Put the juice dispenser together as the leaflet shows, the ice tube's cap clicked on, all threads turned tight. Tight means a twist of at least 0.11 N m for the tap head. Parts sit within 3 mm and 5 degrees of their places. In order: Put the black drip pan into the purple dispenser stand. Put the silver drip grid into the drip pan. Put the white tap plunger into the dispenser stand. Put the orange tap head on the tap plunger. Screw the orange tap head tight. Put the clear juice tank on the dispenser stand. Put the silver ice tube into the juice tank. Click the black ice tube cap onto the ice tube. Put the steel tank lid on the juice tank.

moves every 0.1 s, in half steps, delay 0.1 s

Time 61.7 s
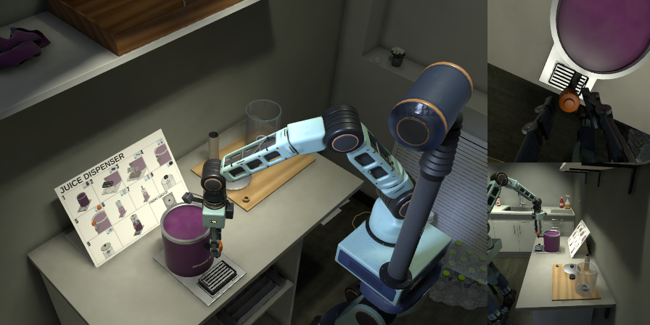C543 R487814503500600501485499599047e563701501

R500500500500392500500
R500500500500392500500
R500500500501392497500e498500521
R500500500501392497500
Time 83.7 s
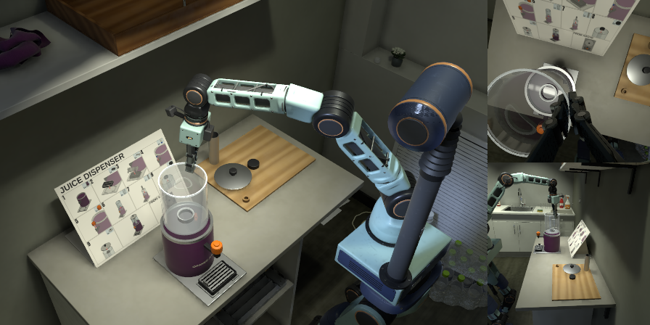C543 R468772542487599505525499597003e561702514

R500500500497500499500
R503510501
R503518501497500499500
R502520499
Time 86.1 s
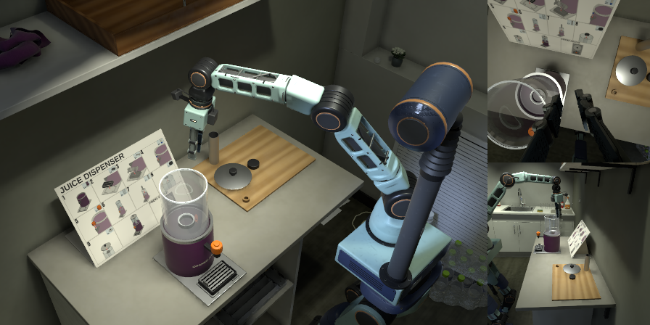C543 R471770559486599505531500595031e561702521

R517542592502510503504e495506525
R515544592502510503500e493510525
R515544592503510505504
R515542592502512503500
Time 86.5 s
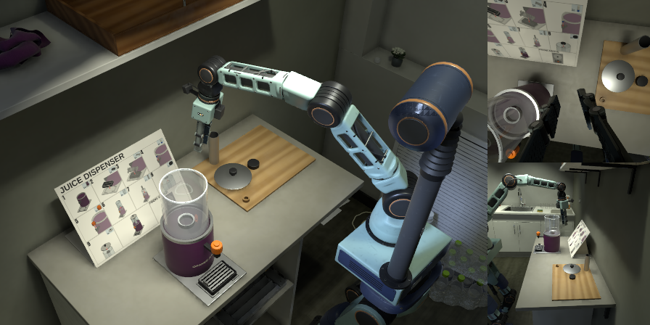C543 R474780580484599507538500592039e559704528

R517540592502512503505
R517542592502510503500
R516542591503510505504
R515542592503510505500
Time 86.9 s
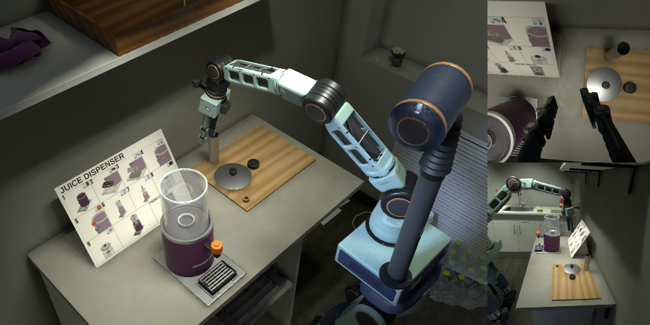C543 R478787597483598509545500589046e557708535

R515542592502510503504
R516542594502510503500
R517542592502510503504
R516542591501510504500
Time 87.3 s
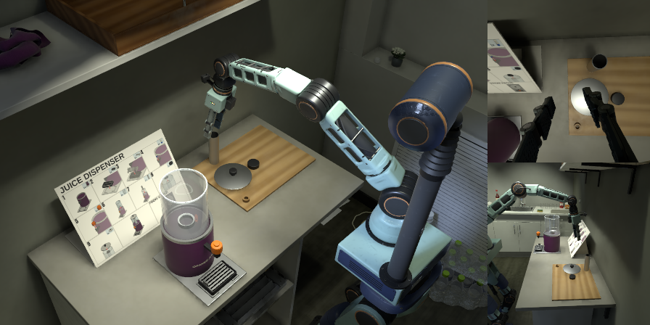C543 R482798620481598512552500585057e555717549

R515544592501510504503
R511548583502510503500
R506548566502508503500
R501544540
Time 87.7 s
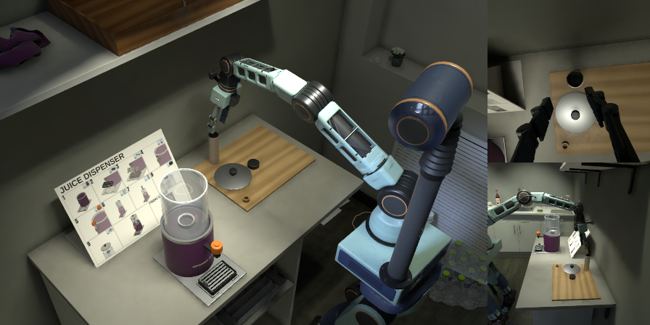C543 R484808637480597513558501581060e554729561

R498536521
R495520506503502501500
hold
R499498498501500502500
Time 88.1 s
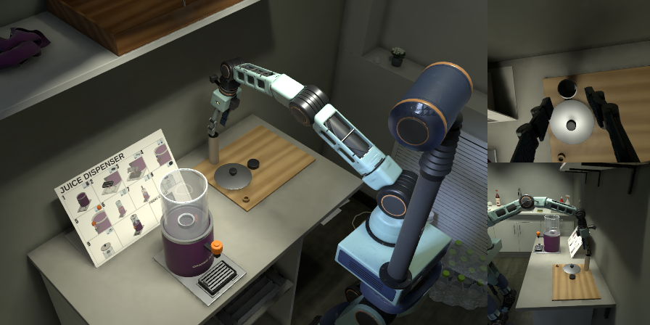C543 R484813640480597514559500581060e553732563

hold
hold
R497514502
R493530505
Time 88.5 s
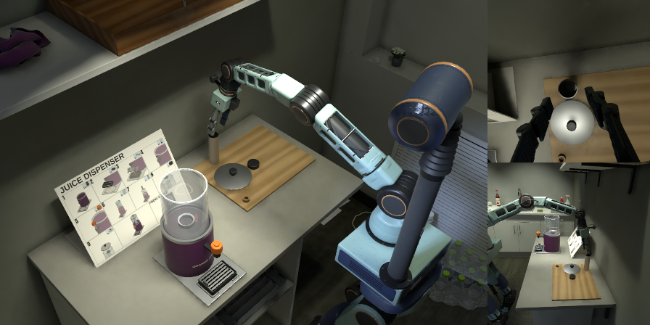C543 R483814640479597515559501581060e553732563

R492544506502500499500
R490544507
R491538504
R493530505e489524502
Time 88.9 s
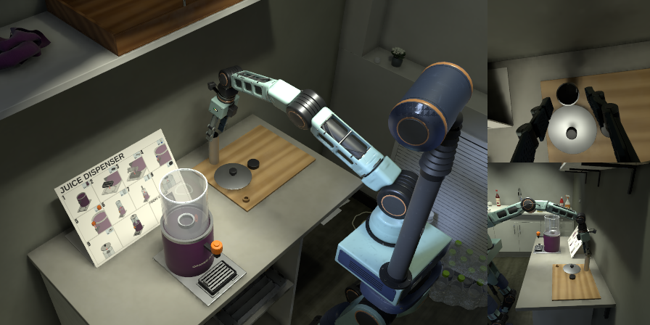C543 R481822641480597515559500581060e551737564

R495522503
R497516502
R499508503
hold
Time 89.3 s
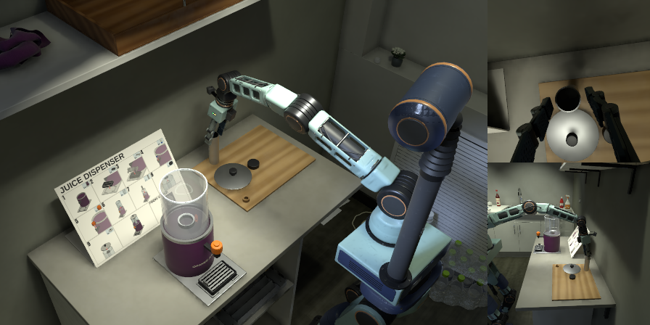C543 R481827642480597515559500581060e550741565

hold
R500500500500500500460
R500500500500500500460
R500500500500500500460
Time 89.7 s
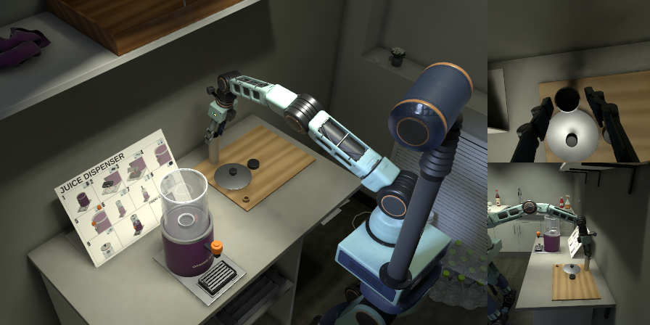C543 R481827642479597515559500581055e550741565

R500500500500500500460
R500500500500500500460
hold
R500498500
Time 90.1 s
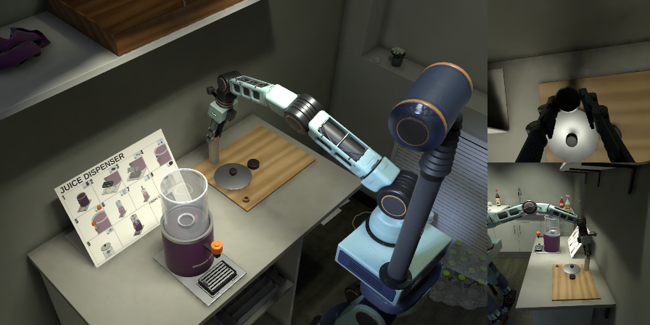C543 R481827642480597515559500581040e550741565

R500488500
R500474500
R500460500
R500456500
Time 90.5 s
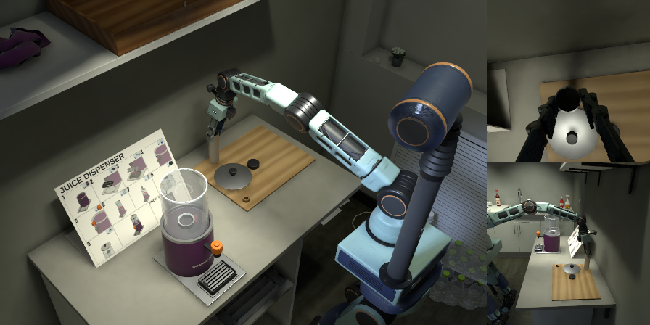C543 R481823642480597515559500581039e550740565

R500462500
R500470500
R500482500
hold
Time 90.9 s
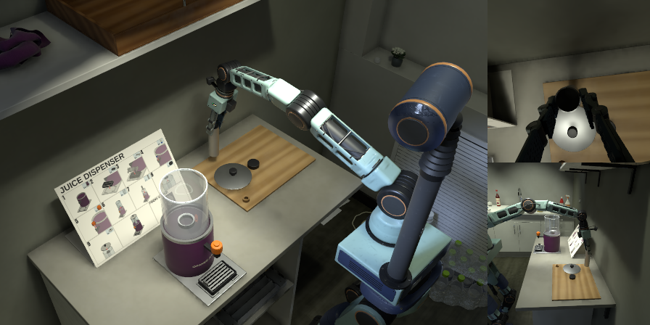C543 R481815642479597515559500581039e551738564

hold
hold
R500486486
R500468468500498500500
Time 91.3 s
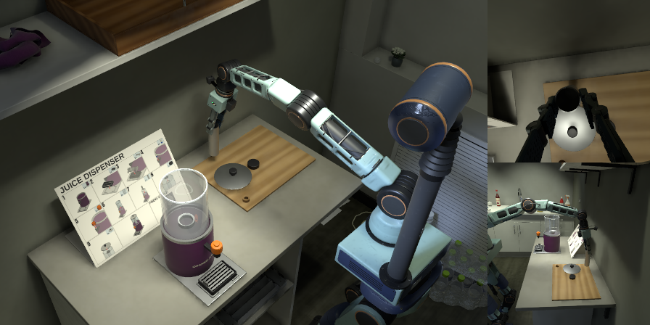C543 R481815642480597515559500581039e551737564

R505446448500494500500
R512436436499490498500
R517428430499488498500
R518426427499488498500
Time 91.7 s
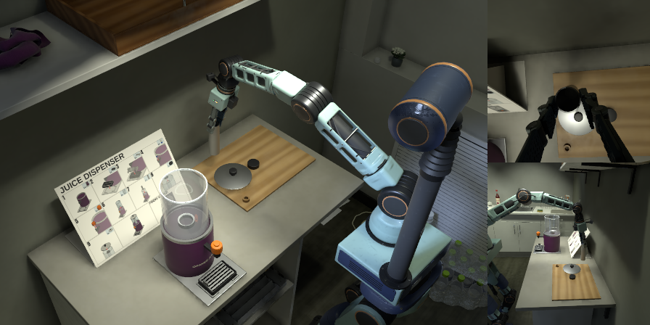C543 R482803630479597514554500584039e553725556

R518426424499488498500
R518426424499488498500
R519424426499488498500
R518426427499488498500e535448449
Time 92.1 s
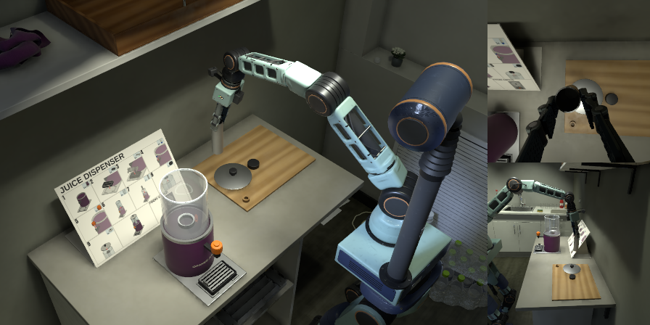C543 R487785612478597512546499589039e563705541

R519426426499488498500e538452450
R518426424500488500500
R519426426500486500500
R518426427497486499500
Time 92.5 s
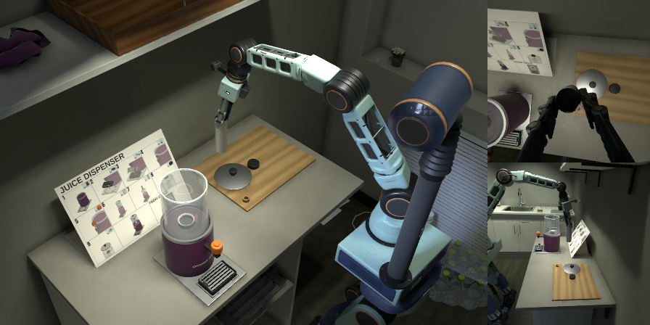C543 R491769596476597511537499593039e573695531

R518428427497488499500
R517426425499488498500
R518426427499488498500
R518426427499488498500
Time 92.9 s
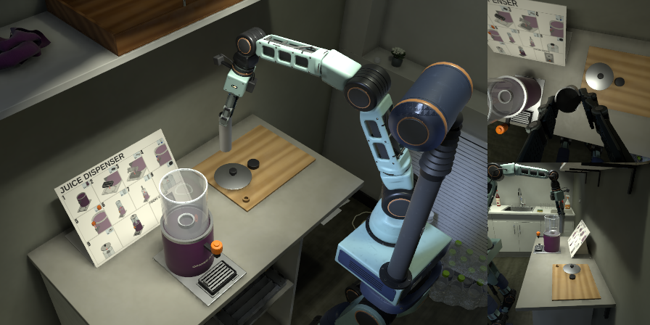C543 R495753580476597508528499596039e583689524

R518426427500486500500
R514428425500486500500
R502434421497486499500
R482444418497486499500
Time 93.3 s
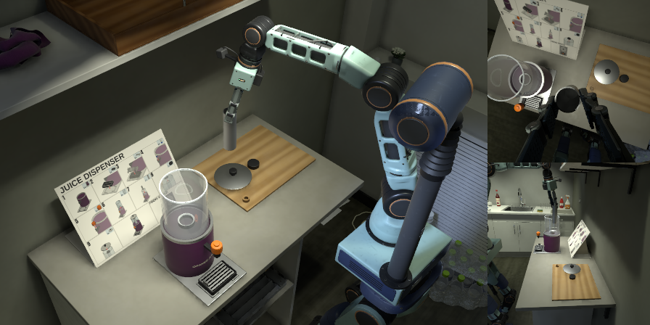C543 R498739565476597506520499598039e590686521

R453464421500486500500
R432484426500486500500
R419498432500488500500
R416500434499488503500
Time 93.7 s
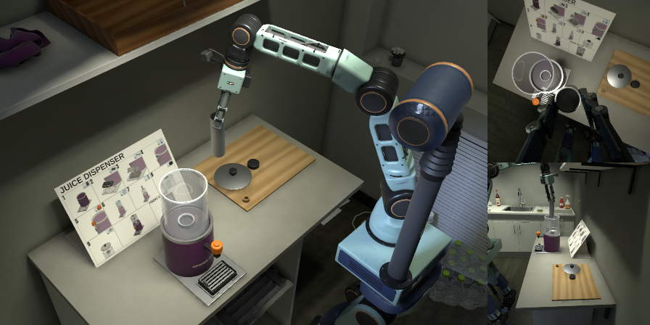C543 R487733549476597503510499600039e585688518

R418500433499486503500
R419502432499488503500
R434510429499492503500e439538479
R456522429499494503500e466522472
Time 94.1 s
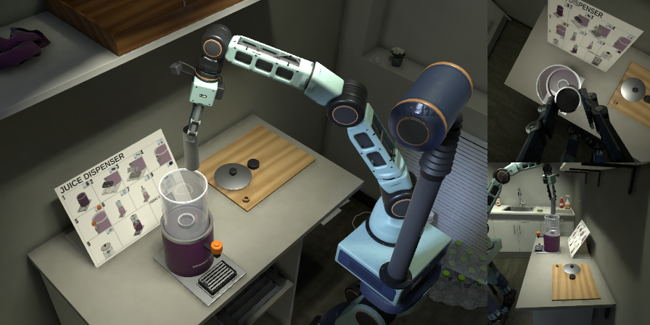C543 R467734532475597501501499600039e566698515

R479548451e501498477
R493574483e521482485
R501586502
R502588503
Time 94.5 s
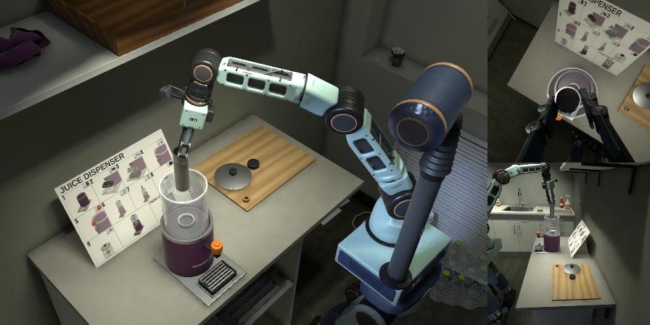C543 R464746526474597500499499600039e567697512

R502588499
R502582499
R503562501
R501542502
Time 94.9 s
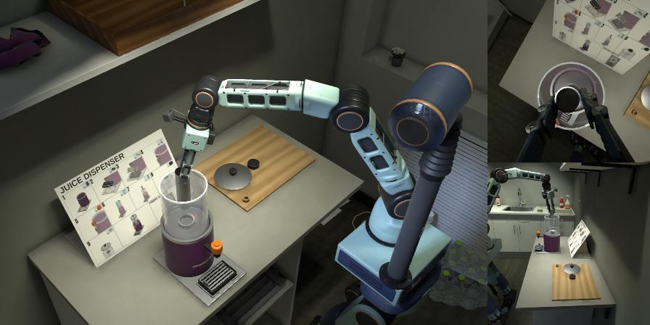C543 R465766526474597500499499600039e570695511

R500518500
hold
hold
hold
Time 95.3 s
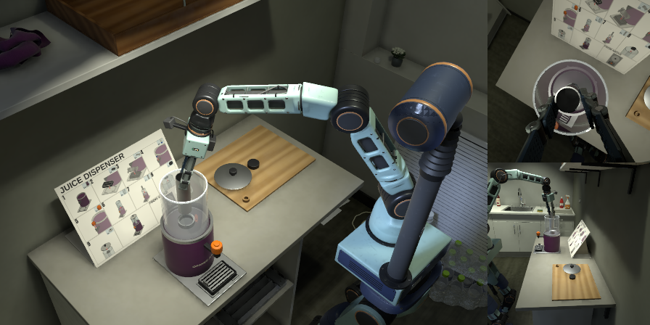C543 R465768526474597500499499600039e569696511

R501500502
R501508502
R501522502
R502534499
R503542501
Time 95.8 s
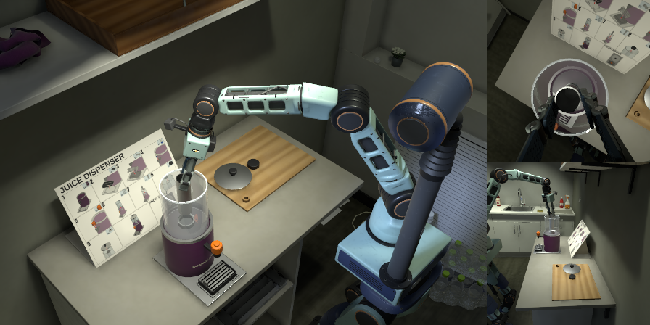C543 R465772526474597500499499600039e569696511

R503538501
R501530502
R500522500
R500518500
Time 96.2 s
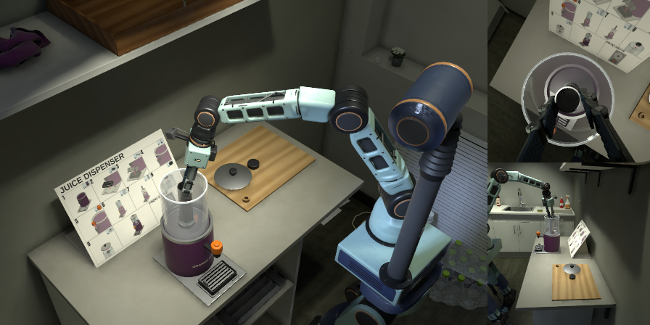C543 R465779526474596500499499600039e568696511

R502516499
R502514499
R500510500
R500506500
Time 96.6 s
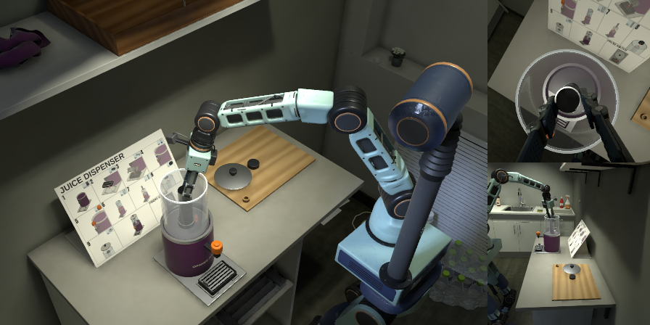C543 R465783526474597500499500600039e568697511

hold
hold
R500500500499500498510
R500500500499500498509
hold
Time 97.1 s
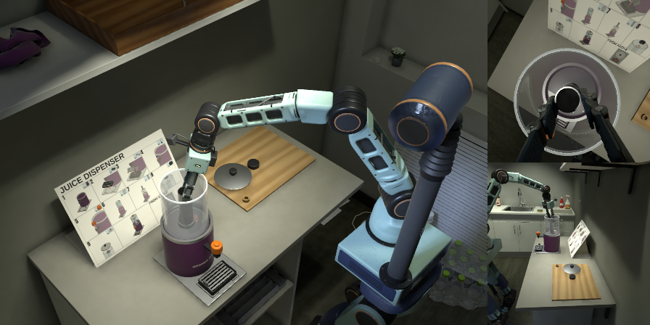C543 R465783526474597500499500600040e568697511

hold
R500488500
R500468500
R500448500
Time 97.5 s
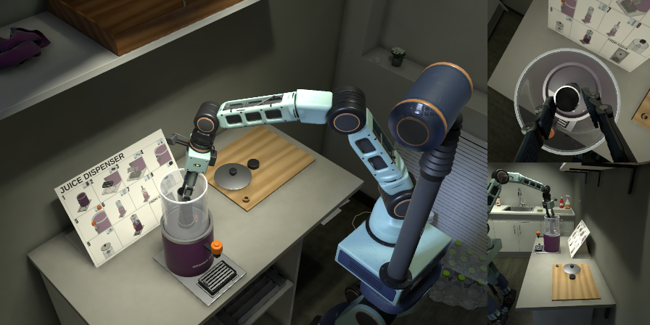C543 R465782526474597500499500600049e568697511

R501434502
R503426508
R508426519502498499500
R521444544502496499500
